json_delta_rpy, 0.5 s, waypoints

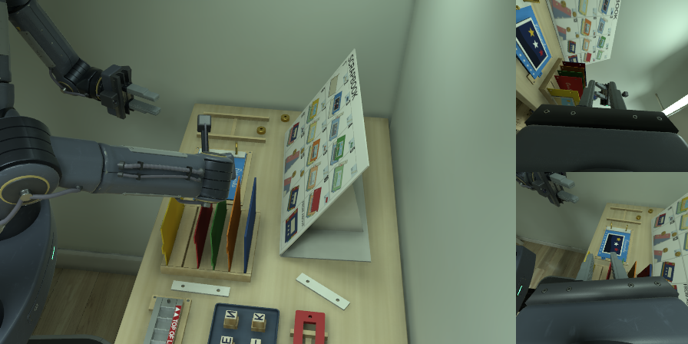R 488 129 189, -14 81 -57, 98 17 1, 31. L 379 324 202, 87 -50 0, 0 1 100, 26. Base. Camera 561 -776 966, 4 75 -66, 100 -3 2

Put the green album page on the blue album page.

{"right": {"position": {"x": 0.4, "y": -0.1, "z": -0.2}}, "left": {"position": {"x": 0.2, "y": -0.1, "z": -0.1}}, "base": {"forward": 2.1, "left": 1.9, "turn_left": -14.1}}
